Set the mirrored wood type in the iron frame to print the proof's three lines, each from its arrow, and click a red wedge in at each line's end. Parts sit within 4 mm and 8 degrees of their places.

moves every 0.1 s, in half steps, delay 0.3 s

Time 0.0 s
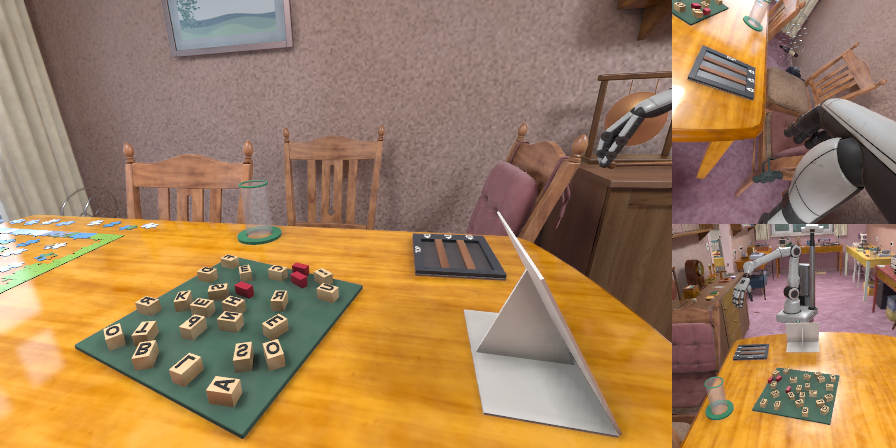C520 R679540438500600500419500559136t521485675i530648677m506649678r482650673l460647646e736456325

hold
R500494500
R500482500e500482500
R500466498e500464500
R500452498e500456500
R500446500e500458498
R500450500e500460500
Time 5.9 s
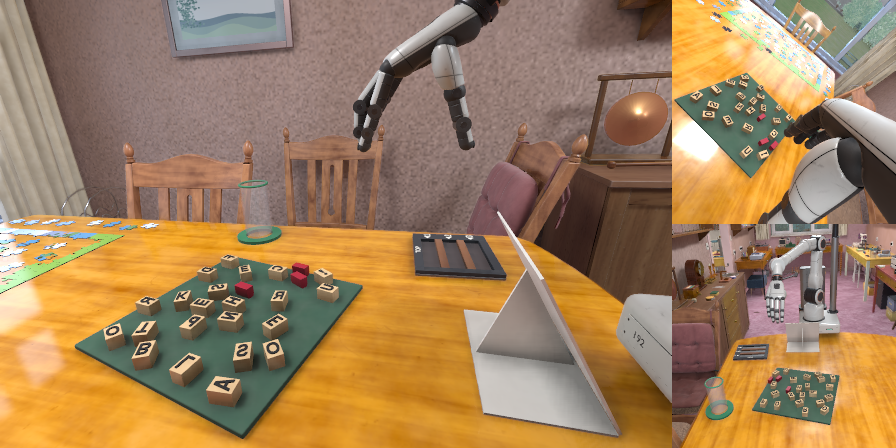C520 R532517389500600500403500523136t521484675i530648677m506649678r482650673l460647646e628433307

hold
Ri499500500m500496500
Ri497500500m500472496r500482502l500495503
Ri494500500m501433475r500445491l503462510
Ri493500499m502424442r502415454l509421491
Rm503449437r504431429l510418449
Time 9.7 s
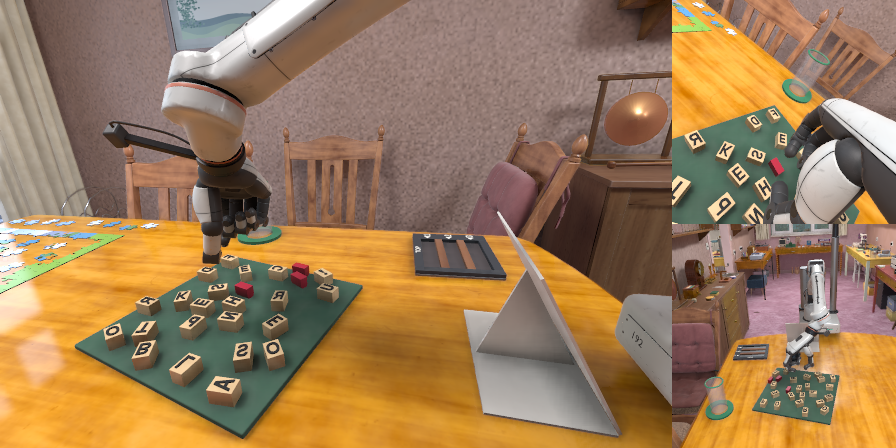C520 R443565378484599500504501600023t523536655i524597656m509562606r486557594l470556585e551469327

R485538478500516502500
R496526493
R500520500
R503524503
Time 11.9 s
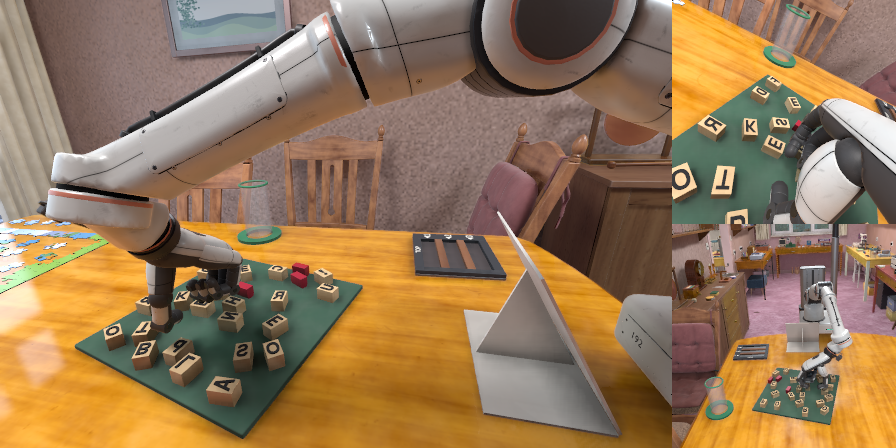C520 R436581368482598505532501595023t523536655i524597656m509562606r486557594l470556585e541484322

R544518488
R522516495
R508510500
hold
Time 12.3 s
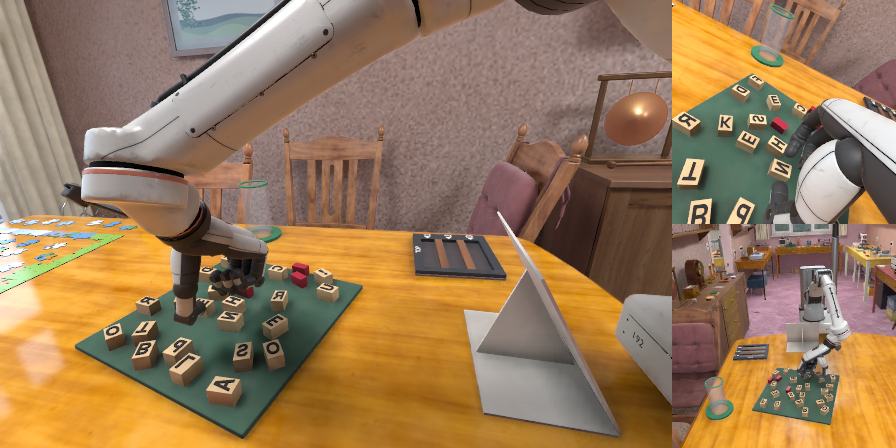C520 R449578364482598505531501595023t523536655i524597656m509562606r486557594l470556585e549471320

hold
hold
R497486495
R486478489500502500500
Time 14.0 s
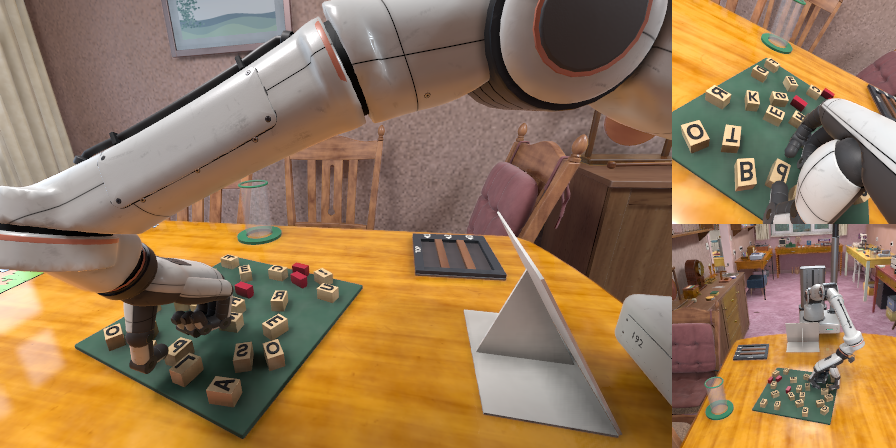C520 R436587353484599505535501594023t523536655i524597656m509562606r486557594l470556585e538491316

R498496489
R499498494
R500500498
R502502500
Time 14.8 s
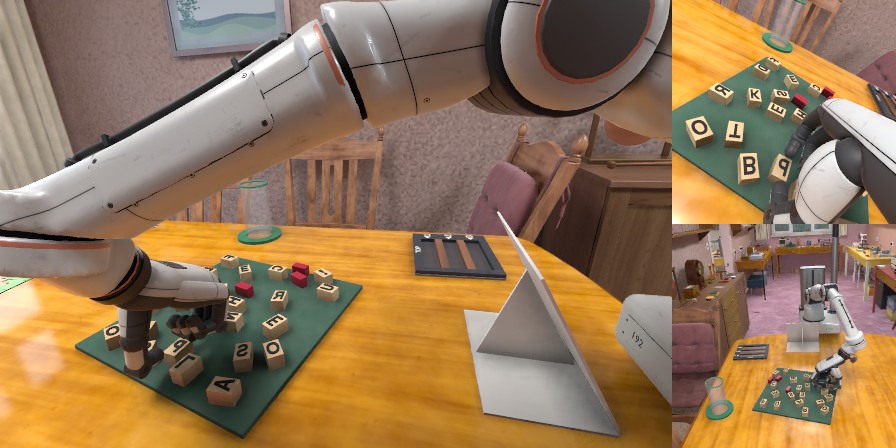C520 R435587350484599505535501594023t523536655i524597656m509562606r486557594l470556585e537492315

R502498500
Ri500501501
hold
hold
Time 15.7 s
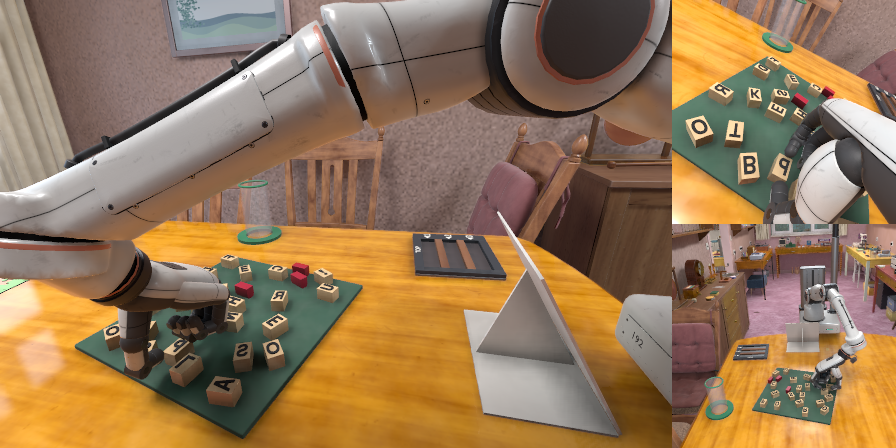C520 R435587350484599505535501594022t523536655i524597656m509562606r486557594l470556585e537492315

R505496514
R506500512498500500500
R503504505
R502504500
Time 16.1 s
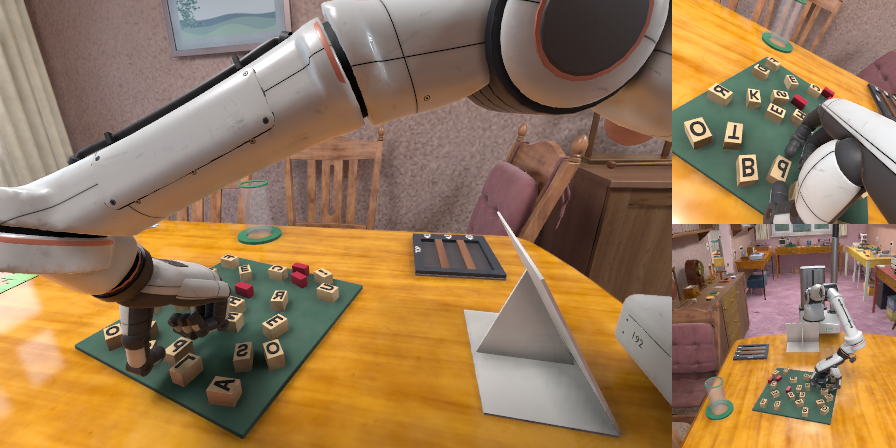C520 R436587352484599505535501594023t523536655i524598657m509562606r486557594l470556585e538492316

R502504500
R502502500
hold
hold
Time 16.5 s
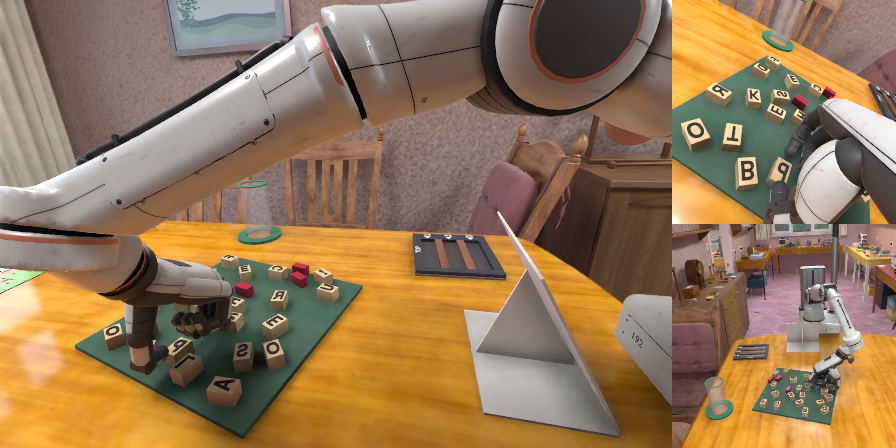C520 R436588353484599504535502594023t523536655i524598657m509562606r486557594l470556585e538492316

R502496500500502500500t500503500i500497500
Rt501505500i501495500
Ri501494500
Ri501494500
Rt500502500i500495500
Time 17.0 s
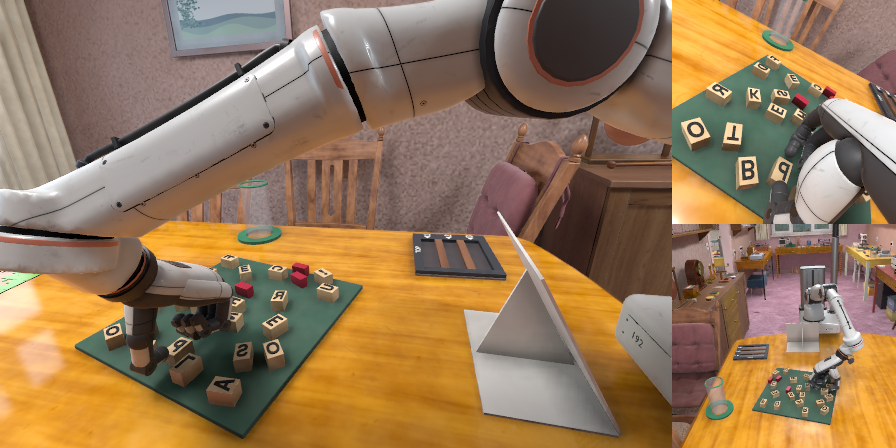C520 R436588353484599504536502593020t524537655i524596657m509562606r486557594l470556585e537493316

Rt500499499i500497498
Rt500506497i501492496m500500496r500500497l500500497
R502498500t501512495i502488494m500499495r500500496l501501496
R502486500t501515495i502486494m500500495r500500496
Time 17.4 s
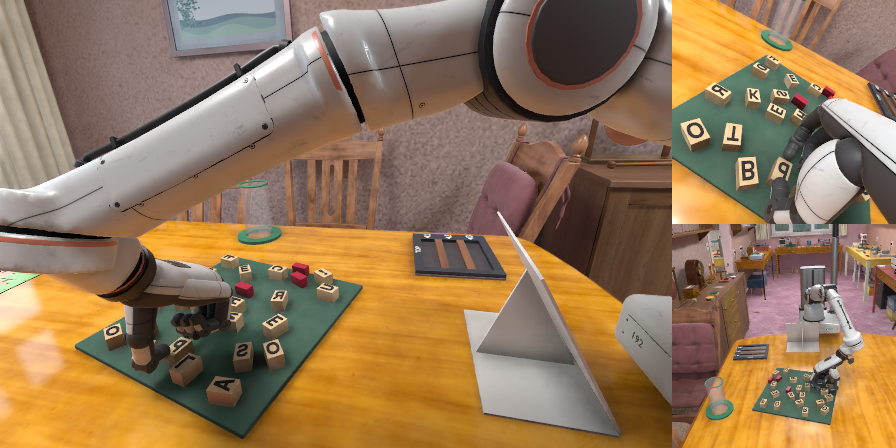C520 R436588353484599504536502593015t524540655i525591657m509562606r486557594l470556585e537493316

R504472501t502517494i503484494m500500495r500500496l501501496
R503456505500498500500m500500496r499500496
R503448513500494500500m500500496r499500496l500501497
R506448534500488500500t501516494m500500496r500501496l500501497
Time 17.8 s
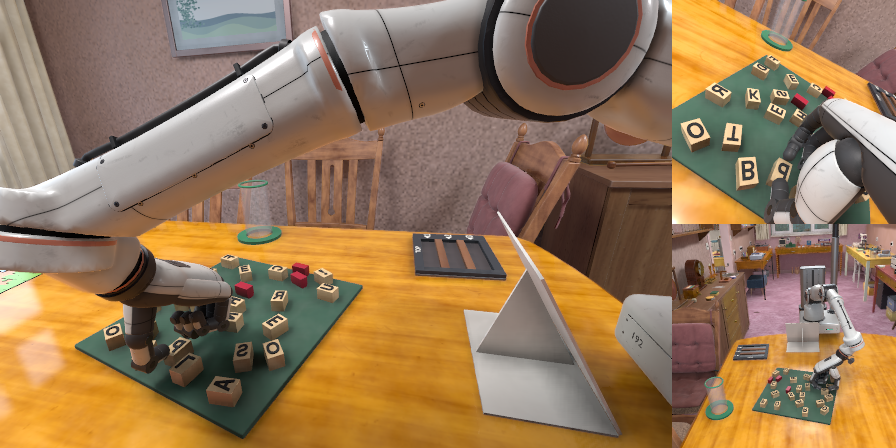C520 R436585352484599504535502593015t524539655i525590657m509562599r486557589l470557580e538492316

R511454558500478500500t501515494i502486493m500500496r500501496l500501497
R514468588498468500500m500500496r500501496l500501497
R518480609498460501500t501514495i501487494m500501496l500501497
R522490624498454501500r500502498
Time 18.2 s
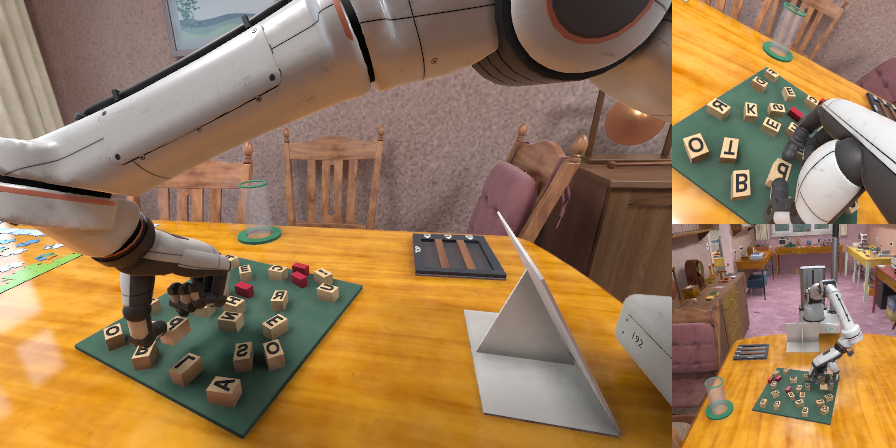C520 R436576357484599503529501596015t524539655i526590657m509562594r486557584l470558576e542482319

R528494626499454504500t501513495i502488494m500502498
R534496627499454504500r499502499
R538498626499456504500r499502499
R546498622499462504500
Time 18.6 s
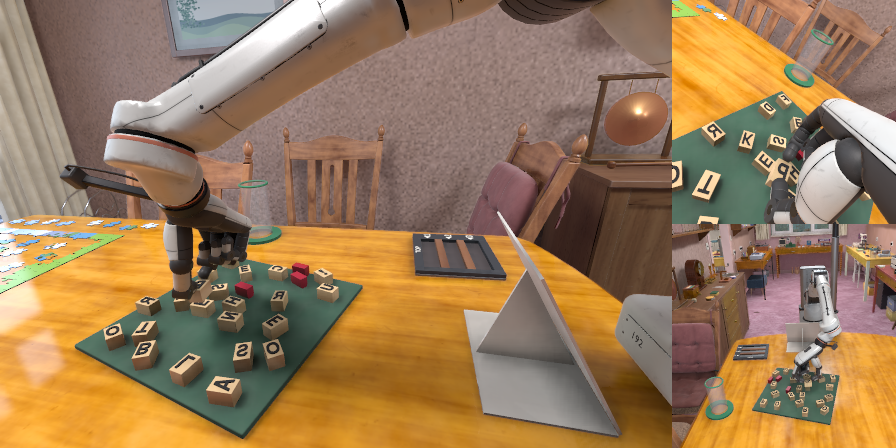C520 R440573381485599497498503600016t524539655i524590657m509563590r486559581l469559573e551470332

R553496615499466504500
R559496600500472502500
R565496591500476502500
R572498580498480501500
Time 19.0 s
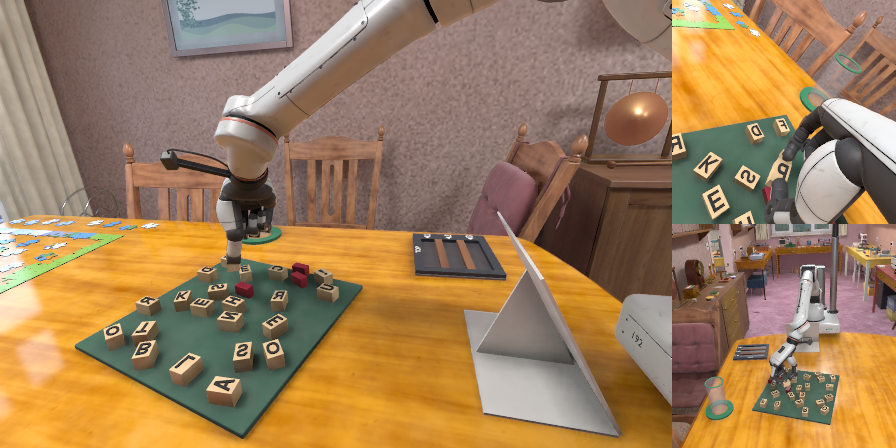C520 R448573407486599491467504594016t524539655i525590657m509564589r486561580l469559573e560466345

R578500572498484501500
R580498560500488502500
R584498553500490502500
R586498545498490500500
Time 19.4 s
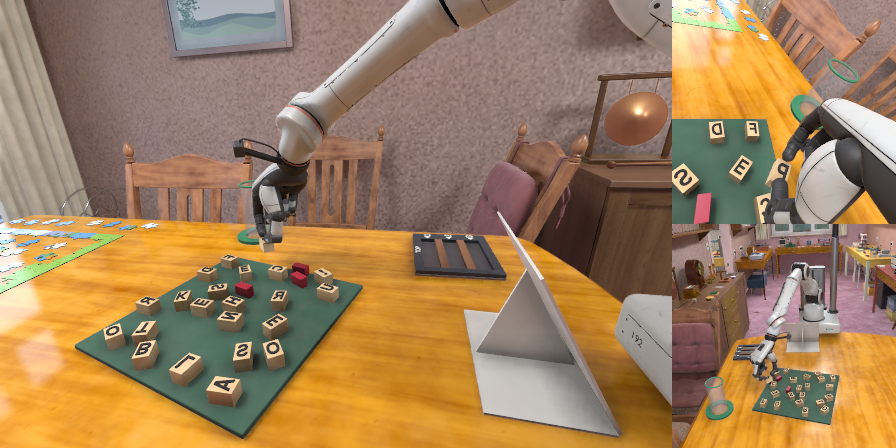C520 R462573425487598487451505587016t524539655i525590657m509564589r486561580l469559573e568463355

R587498539498490500500
R585498532498488500500
R584498528498488500500
R585498524498488500500
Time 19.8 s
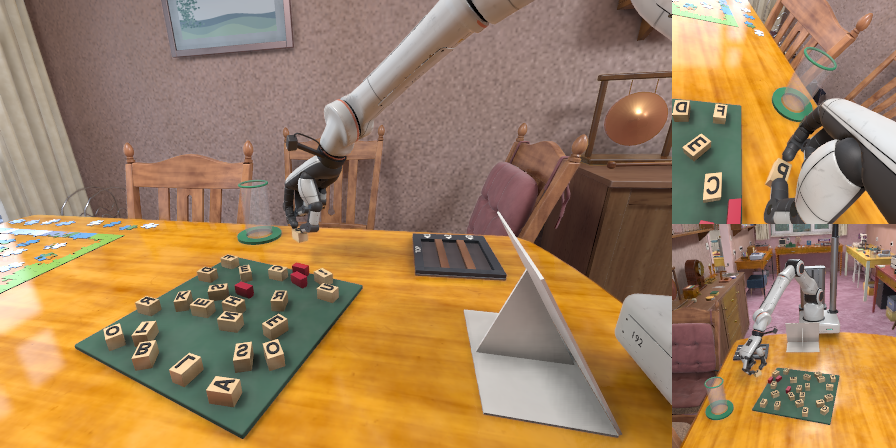C520 R480573437488598485444506582016t524539655i525590657m509564589r486561580l469559573e577459359

R585498522498486500500
R586498520499484498500
R588498520499480498500
R594498520498476500500
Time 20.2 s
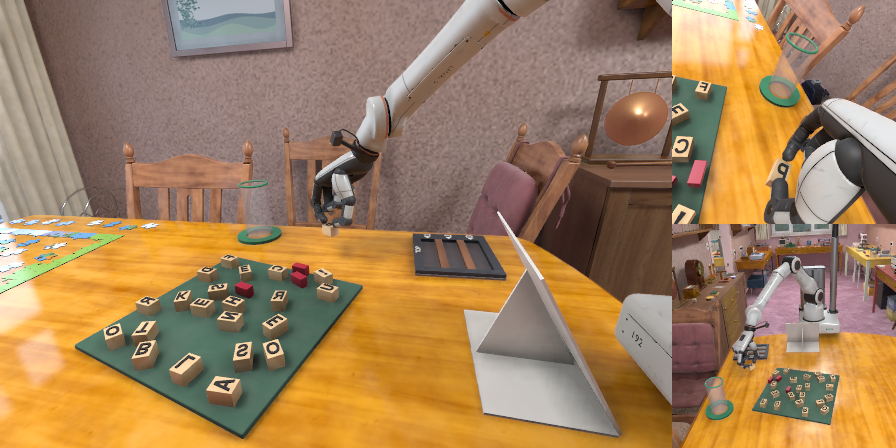C520 R498573443489598483436506577016t524539655i525590657m509564589r486561580l469559573e586455362

R599498523498472500500
R606498523498468500500
R611500524497462497500
R615502525497458497500i501489495
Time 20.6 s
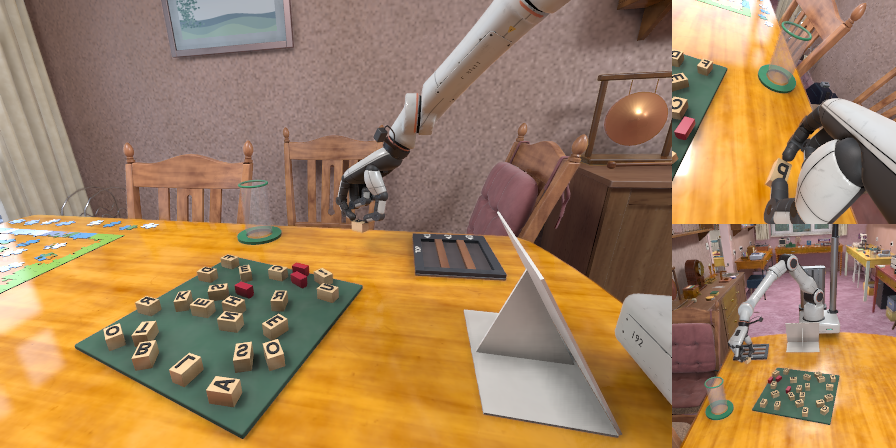C520 R518573448492598481425507566016t524539655i525590657m509564589r486561580l469559573e595454366

R619506526497454497500
R608514521496456499500
R589526517497462497500
R559536510497474497500
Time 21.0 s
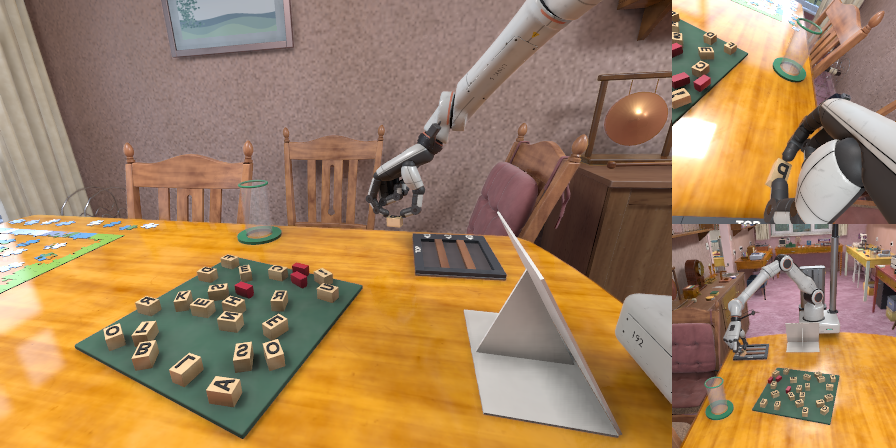C520 R542573453499598479410508542016t524539655i524590657m509564589r486561580l469559573e604458374

R534538504497484497500
R515532499499492498500
R504522499
hold
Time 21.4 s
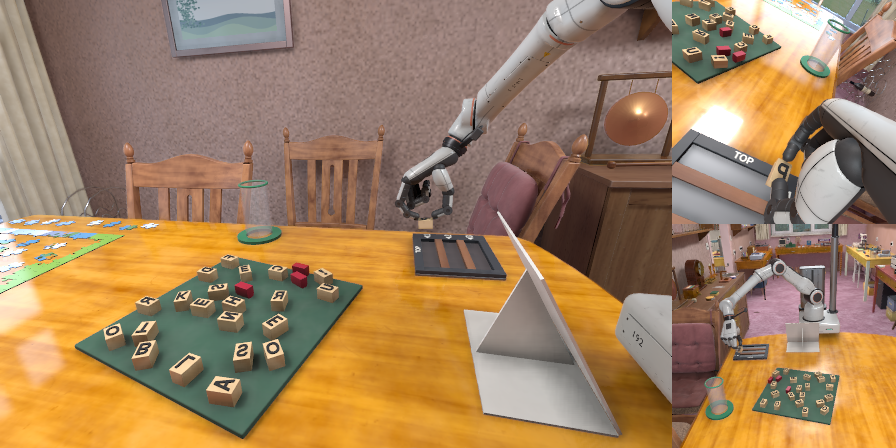C520 R559579457504597478402508519016t524539655i524590657m509564589r486561580l469559573e608465382

R500502498500500498500
hold
hold
hold
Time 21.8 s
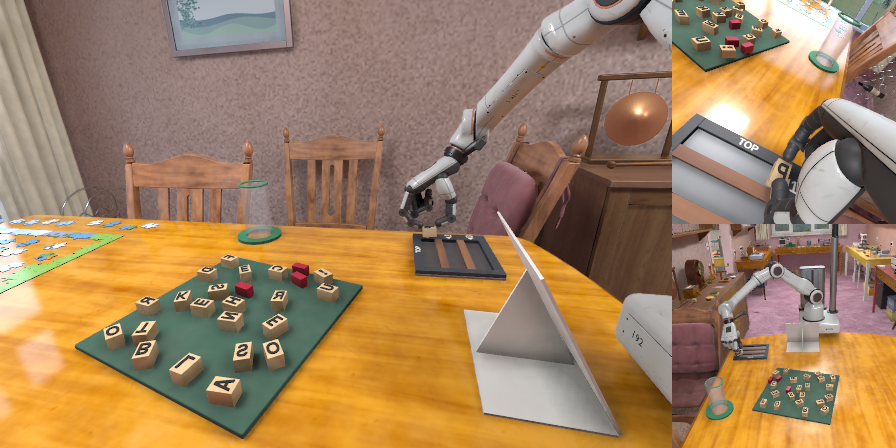C520 R560583457505597478402509517016t524539655i524590657m509564589r486561580l469559573e608467384

hold
hold
R499498496
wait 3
R498498491504498501500
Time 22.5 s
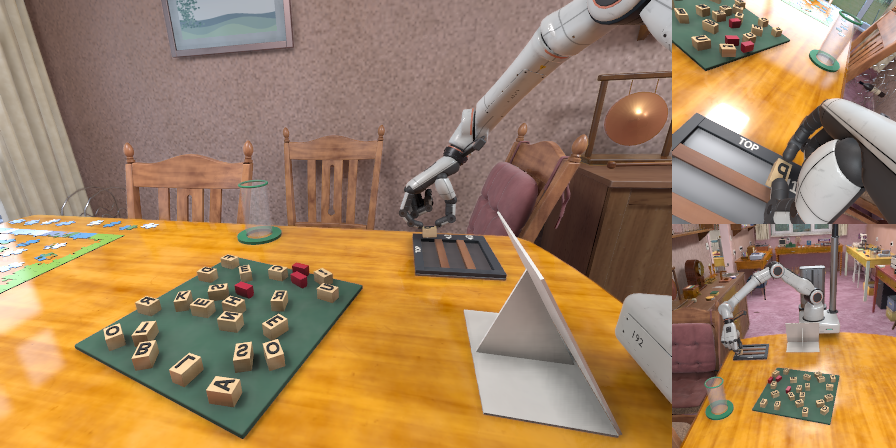C520 R560583457506597478402510517016t524539655i524590657m509564589r486561580l469559573e608467383

R495500486506496501500
R494506488
R497512497
R500510498
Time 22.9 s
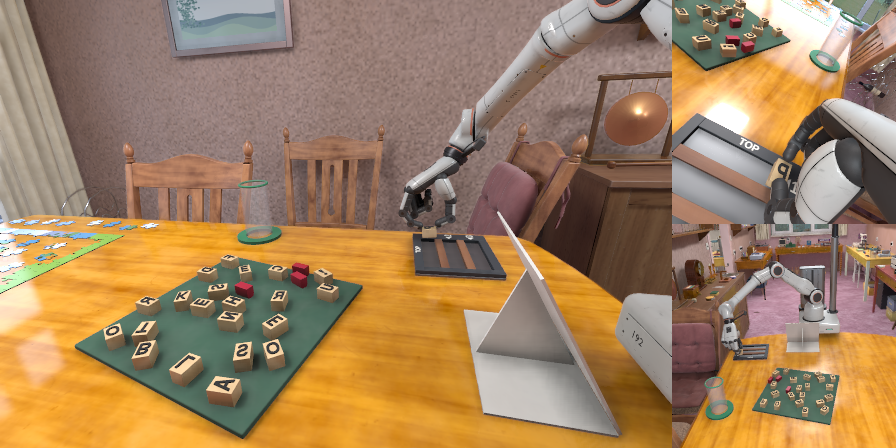C520 R559584456506598480402509516016t524539655i524590657m509564589r486561580l469559573e608465382

hold
hold
hold
hold
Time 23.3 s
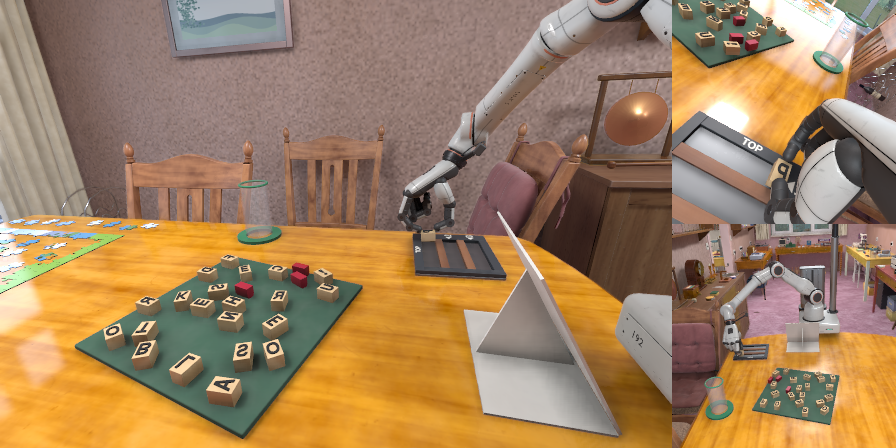C520 R559586456506598480402509515016t524539655i524590657m509564589r486561580l469559573e607466383

R500502500
R500506500
R500506500
R498504500502500500500
R500504500503500505500
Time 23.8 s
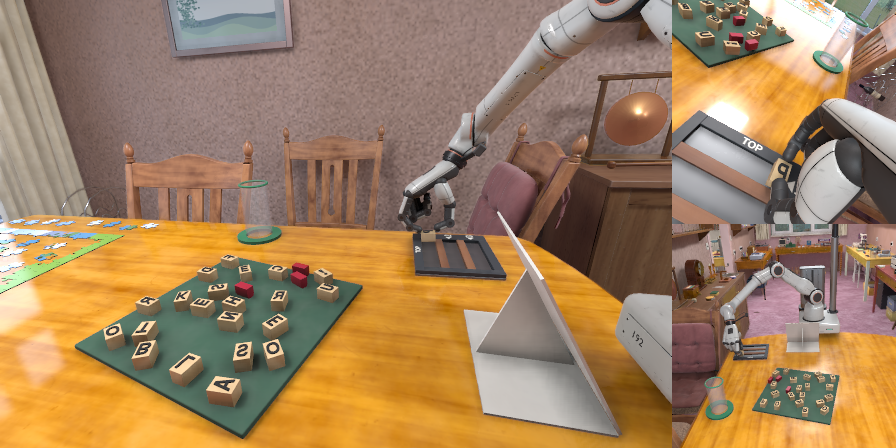C520 R559586456506598480402509515016t524539655i524590657m509564589r486561580l469559573e607467383

R502504499502500509500
R504508499502500511500
R504510499502500509500
R504508501503500507500
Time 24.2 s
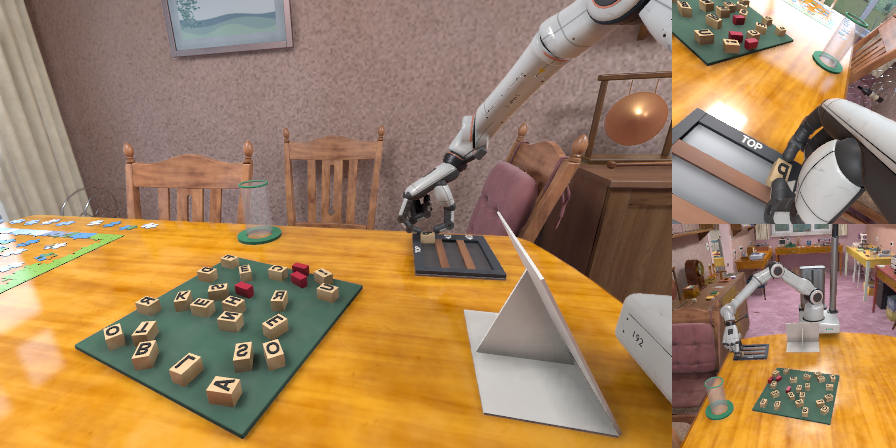C520 R559588456502598482401505515016t524539655i524590657m509564589r486561580l469559573e608467384

hold
R502504499
Rt501514494i503488494
R500498498
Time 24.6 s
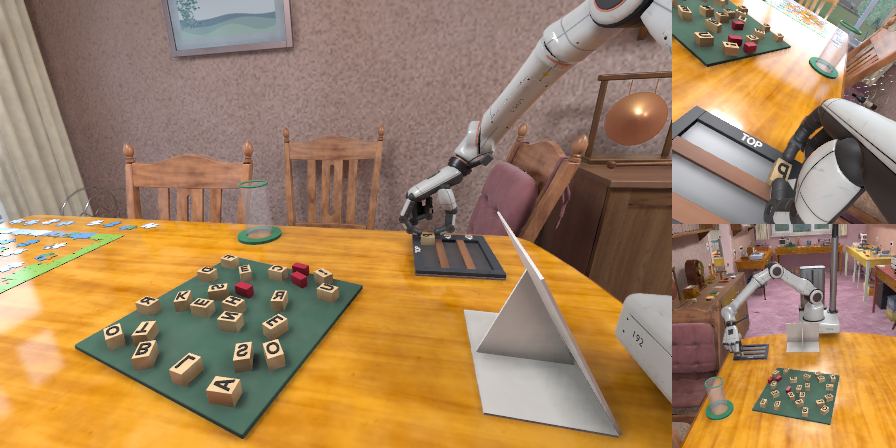C520 R559589457498598483401500515016t525539655i524590657m509564589r486561580l469559573e609468384

hold
hold
hold
hold
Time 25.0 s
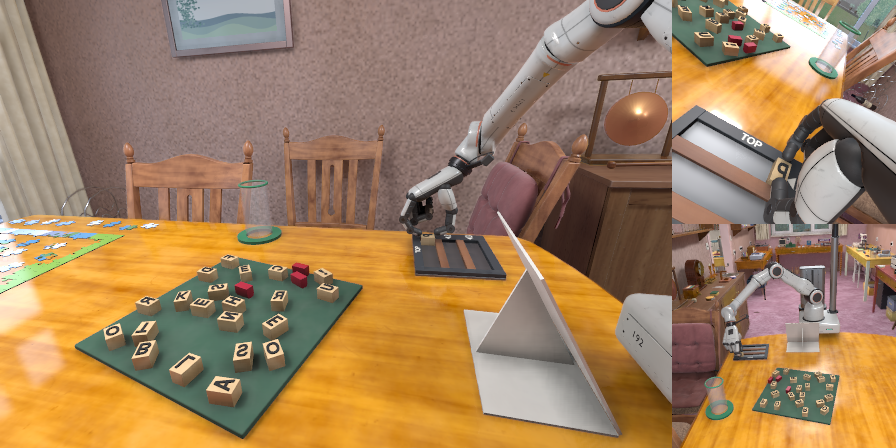C520 R559589457498598483401500515016t525539655i526590657m509564589r486561580l469559573e609468384

hold
R499498498499500498500t501512495i501489495
Rt500505498i500495498
Rt500499500i500501500
R500498498t500499500
Rt500498500i500503500
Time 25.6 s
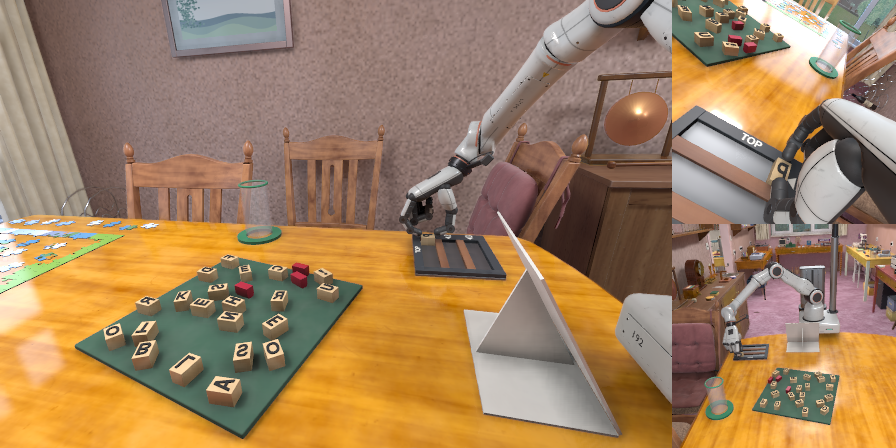C520 R559589456499598482401502515016t525539655i525590657m509564589r486561580l469559573e609468384

R500494498t500497500i500503500
R500486498t499496500i499506500m500499506r500499502l501498503
R499474498500502500500t499499500m500499508r500497509l501496505
R483464494500508500500i499502499m500500508r500499507l501498507
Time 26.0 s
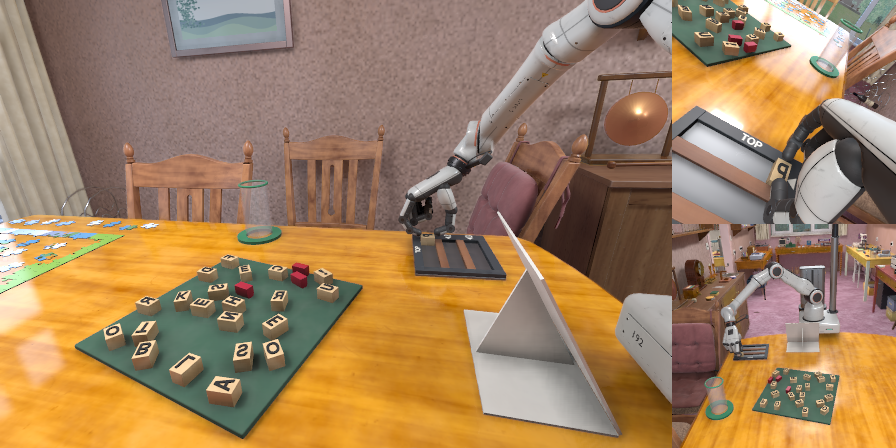C520 R559589456499598482401502515019t525538655i526592657m509564589r486561580l469559573e609468384

R463458489500516500500m500500508r500499504l501499505
R434462485500530498500m500499507r500500503
R408472479502540499500m500499506r500500503l500500502
R391484473502546499500r500500503l500500503
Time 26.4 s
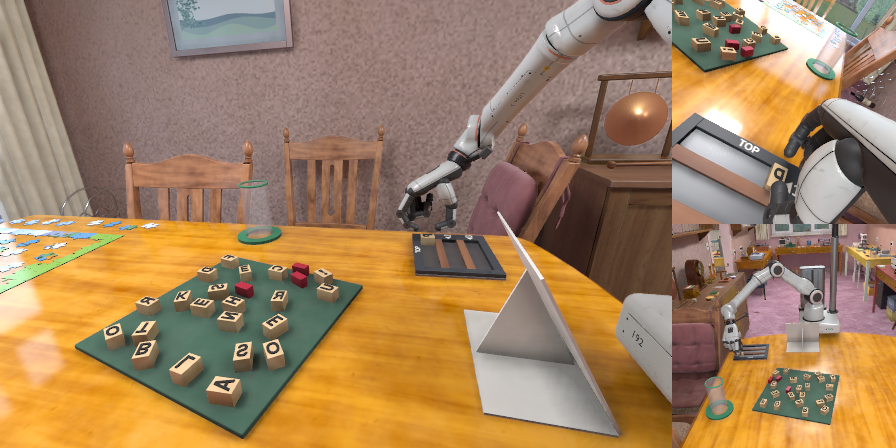C520 R555582456498598482402502522022t524536655i524596656m509563599r486559588l469556580e608463380

R384492471502550500500r500500503
R384494469502546500500l501500503
R390494468504540501500r500499502
R402492471504532501500
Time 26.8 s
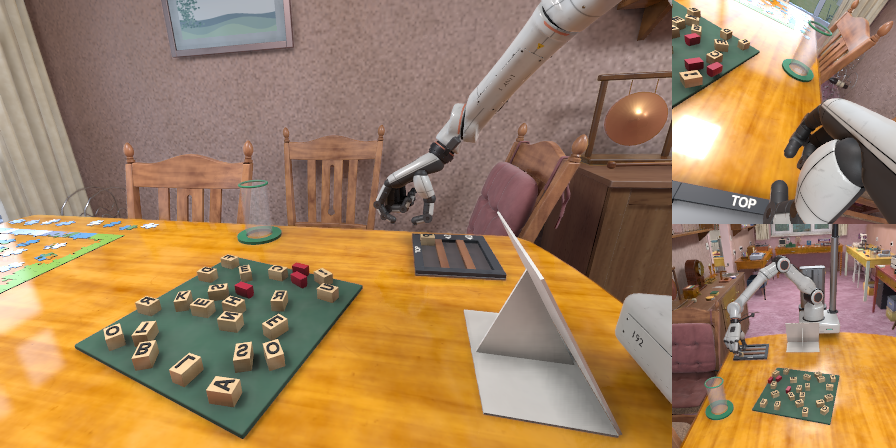C520 R532578451493598483415503552022t524536655i524596656m509562605r486558591l469556583e600456370

R414492474504524501500r500499501
R422492476504518501500
R430492475502514500500
R434490476502512500500
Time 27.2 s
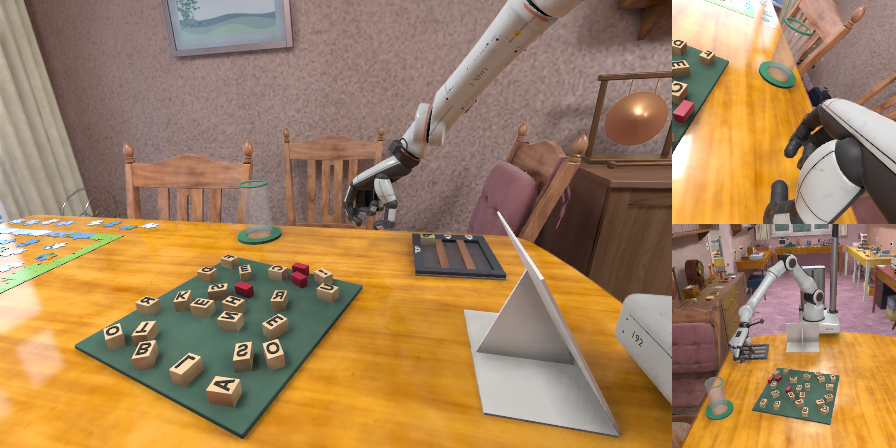C520 R511577445489598486431503572022t524536655i524596656m509562605r486557593l470556585e590454363

R438490477502510500500
R438492473500508500500
R439490471500508500500
R434490466502508500500
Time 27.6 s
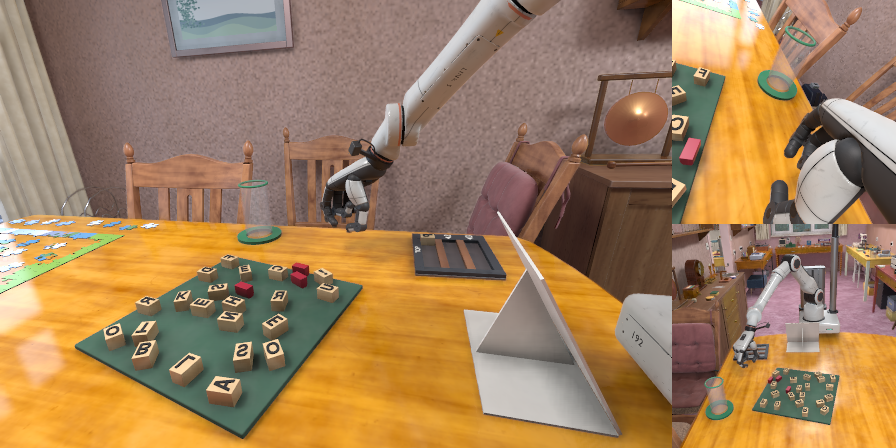C520 R496576440488599488438502578022t524536655i524596656m509562605r486557594l470556585e584455360

R429488461502506500500
R423488451500506500500
R419486444500506502500
R418488436501506502500
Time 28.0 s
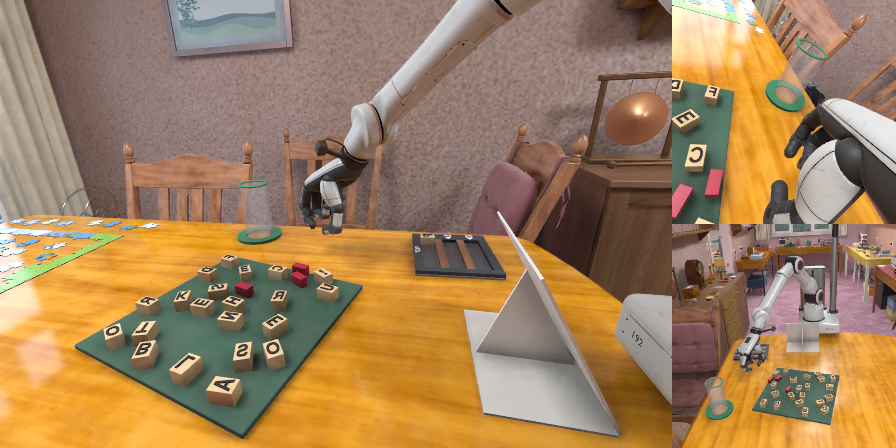C520 R483575434488599489441502581021t524536655i524596656m509562605r486557594l470556585e577457357

R423490427502508500500
R429492418500512500500
R436492413500516500500
R446496407500522500500
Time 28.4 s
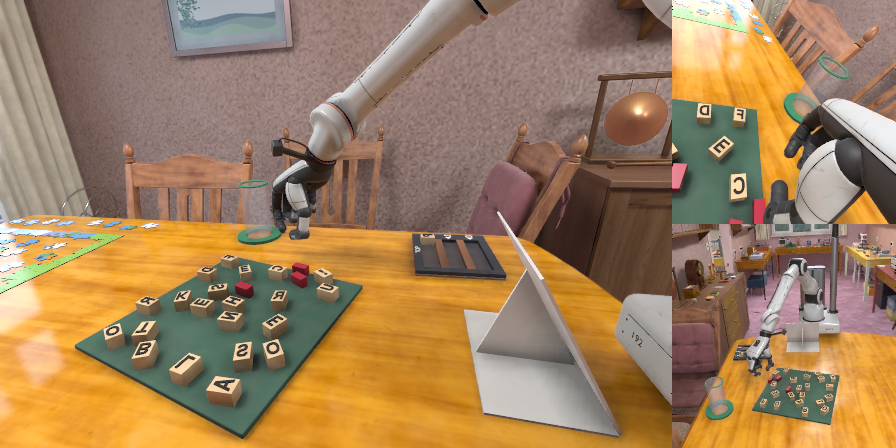C520 R466573422488599489445502584021t524536655i524596656m509562605r486557594l470556585e569459351

R451500400500528500500
R458504390500534500500
R466506381502540500500
R474508375502546499500
